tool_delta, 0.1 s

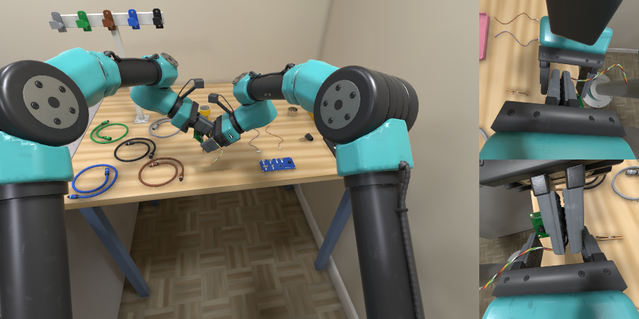R -100 477 626, -84 54 -3, -4 -1 100, 63. L -101 439 639, 77 64 3, 1 3 -100, 4. Camera 608, 0 67 74, 100 0 0

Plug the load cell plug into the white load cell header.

R500501499500500500499 L503501501500501500496
